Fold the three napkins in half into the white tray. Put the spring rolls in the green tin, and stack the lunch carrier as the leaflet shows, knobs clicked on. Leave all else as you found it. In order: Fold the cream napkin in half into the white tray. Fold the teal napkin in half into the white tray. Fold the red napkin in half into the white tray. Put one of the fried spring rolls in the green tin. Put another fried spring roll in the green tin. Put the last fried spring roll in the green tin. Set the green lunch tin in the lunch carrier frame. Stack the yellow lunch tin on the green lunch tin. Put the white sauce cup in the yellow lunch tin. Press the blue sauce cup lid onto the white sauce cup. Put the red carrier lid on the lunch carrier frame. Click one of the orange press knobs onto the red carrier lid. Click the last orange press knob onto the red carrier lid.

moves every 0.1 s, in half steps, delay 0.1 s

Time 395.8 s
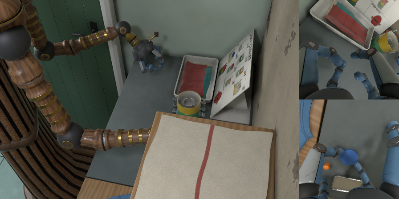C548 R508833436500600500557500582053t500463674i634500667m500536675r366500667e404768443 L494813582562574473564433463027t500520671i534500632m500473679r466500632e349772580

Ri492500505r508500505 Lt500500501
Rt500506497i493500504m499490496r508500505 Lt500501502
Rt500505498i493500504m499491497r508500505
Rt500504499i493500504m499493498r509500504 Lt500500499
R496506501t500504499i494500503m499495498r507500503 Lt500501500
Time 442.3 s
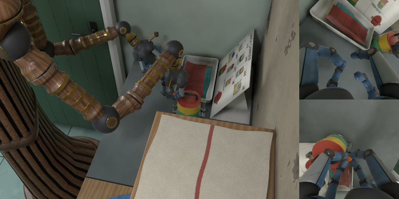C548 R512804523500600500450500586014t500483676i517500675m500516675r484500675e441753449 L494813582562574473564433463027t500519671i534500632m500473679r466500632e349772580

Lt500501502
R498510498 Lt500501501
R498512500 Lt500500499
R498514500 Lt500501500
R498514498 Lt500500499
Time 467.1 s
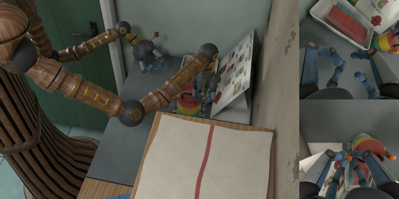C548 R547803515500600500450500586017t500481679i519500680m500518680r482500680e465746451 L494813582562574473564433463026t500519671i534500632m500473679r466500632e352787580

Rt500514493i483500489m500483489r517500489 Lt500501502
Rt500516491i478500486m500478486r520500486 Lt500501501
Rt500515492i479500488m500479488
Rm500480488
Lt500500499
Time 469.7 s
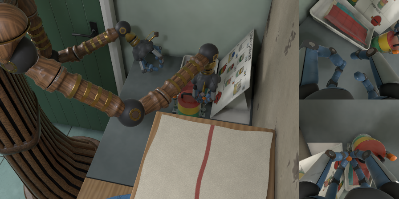C548 R547803514500600500450500586014t500483678i517500679m500517679r484500678e465746451 L494812582562574473564433463027t500520672i534500632m500473679r466500632e352787580

Rt500519488i472500481m500472481r527499482 Lt500500499
R496514501 Lt500501500
Rm500472482 Lt500500499
Ri472500482 Lt500499499
hold
Lt500500501
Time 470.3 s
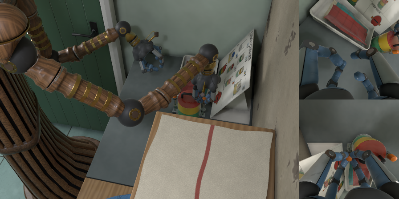C548 R547804514500600500450500586013t500484678i517500678m500516678r484500678e465746451 L494813582562574473564433463027t500520671i534500632m500473679r466500632e352787580

R496512501 Lt500501502
R496508501 Lt500501501
R496504501
R498502500
R498500500 Lt500500499
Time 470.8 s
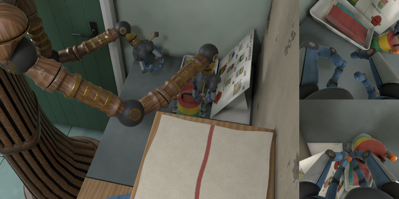C548 R547804514500600499450500586013t500484678i517500678m500516678r484500678e465747451 L494813582562574473564433463027t500520672i534500632m500473679r466500632e352787580

R496496501
Lt500499499
R498494500 Lt500500501
R498492500
hold
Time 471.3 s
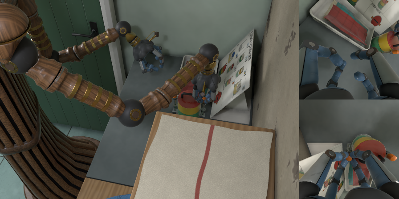C548 R547803514500600499450500586013t500484678i517500678m500516678r484500678e465747451 L494813582561574473564433463027t500519672i534500632m500473679r466500632e352787580

Lt500500499
Lt500501500
Lt500500499
R498496498 Lt500499499
R498498498
R498498500 Lt500500501
R496498501 Lt500501502
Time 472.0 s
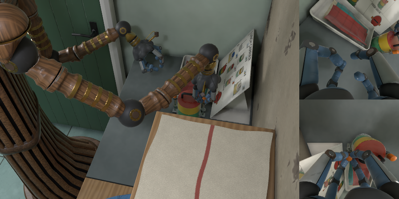C548 R547803514500600500450500586013t500484678i517500678m500516679r484500678e465747451 L494813582562574473564433463026t500519671i534500632m500473679r466500632e352787580

Lt500501501
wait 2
Rt500510495i485500492m500485492r514499492 Lt500500499
Rt500501500i499500500m500499500r501500500
Rt500499500i501500500m500501500r499500500 Lt500499499
Rt500499499i501500499m500501499r499500499 Lt500500501
Rt500498499i502500499m500502499r499500499
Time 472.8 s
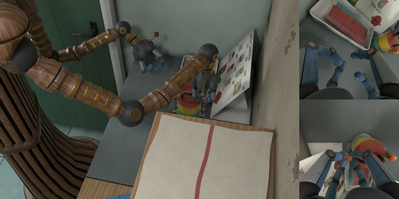C548 R547803514500600500450500586017t500482679i518500679m500518679r482500679e465747451 L494813582562574473564433463027t500520671i534500632m500473679r466500632e352787580

Rt500498499i502500499m500502499r498500499
Rt500493500i507500500m500508500r493500500 Lt500500499
Rm500507500 Lt500501500
Rt500496501m500505501 Lt500500499
Ri502500501 Lt500499499
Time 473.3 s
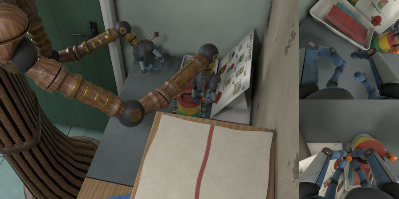C548 R547803514500600500450500586029t500475678i524500678m500524678r476500678e465747451 L494813582562574473564433463027t500520672i534500632m500473679r466500632e352787580

hold
Lt500500501
Lt500501502
Lt500501501
hold
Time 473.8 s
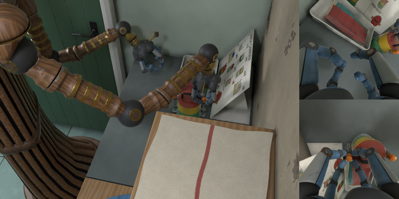C548 R547803514500600500450500586032t500474679i526500679m500526679r474500678e465747451 L494813582562574473564433463027t500520672i534500632m500473679r466500632e352787580

R498490500
R498478500 Lt500500499
R498464498
R496452497 Lt500499499
R490448485 Lt500500501
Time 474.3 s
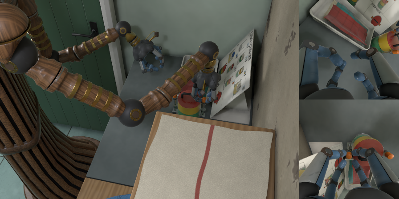C548 R547799514500600500450500586032t500474679i526500679m500526679r474500678e466746450 L494813582562574473564433463027t500520672i534500632m500473679r466500632e352787580

R484452470
R472464455500500498500
R458474443499502494500e473520447 Lt500500499
R459484453e477514449 Lt500501500
R477494477498500498500e493502477 Lt500500499
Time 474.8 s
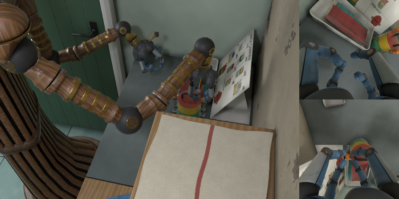C548 R541788505503600500450502587032t500474679i526500679m500526679r474500678e462748441 L494813582561574473564433463027t500520672i534500632m500473679r466500632e352787580

Lt500499499
hold
R498498502 Lt500500501
R482494482500502498500t500494500i505500500m500505500r495500501 Lt500501502
R451492452499504492500t500489500i511500500m500511500r489500501 Lt500501501
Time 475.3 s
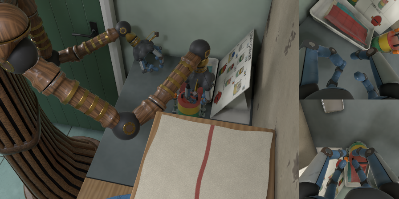C548 R539788502504600499450503587032t500474679i526500679m500526679r474500678e460749438 L494813582561574473564433463026t500519671i534500632m500473679r466500632e352787580

R431492433498504488500t500484500i516500500m500516500r484500500
R428494427496504488500t500483500i518500500m500518500r482500500
R430498431496504488500t500487500i515500500m500515500r485500500e430534445 Lt500500499
R433502434497506490500i509500500m500509500e433522436
R433502436497506490500e432520440 Lt500499499
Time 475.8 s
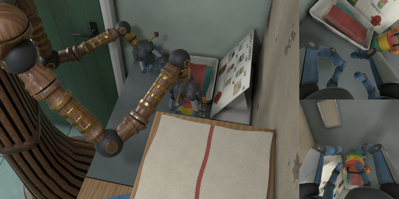C548 R523786485515599497454510588073t500453679i546500679m500546679r454500679e442761425 L494812582562574473564433463027t500520672i534500632m500473679r466500632e352787580

R434500440497506490500e429522451 Lt500500501
R436500444497506492500e433514452
R439500450497506492500e443496439
R446502455497506492500e452484430 Lt500500499
R452502460497504494500e459478433 Lt500501500
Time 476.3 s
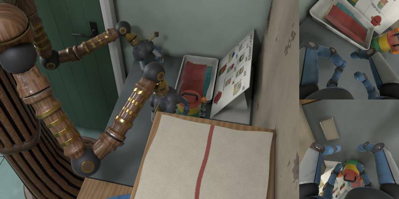C548 R506786469525597494461516591079t500451679i550500679m500550679r450500679e422765409 L494813582562574473564433463027t500520673i534500632m500473679r466500632e352787580

R459500467499504496500e468474440 Lt500500499
R466500474499504496500e479470446 Lt500499499
R476500485e491474461
R487500496e502486484 Lt500500501
R496500501 Lt500501502
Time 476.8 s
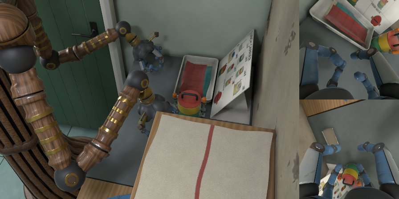C548 R496787461531595492465519592079t500451679i550500679m500550679r450500679e412759393 L494813582562574473564433463026t500519671i534500632m500473679r466500632e352787580

Lt500501501
hold
L496498501
Lt500500499
hold
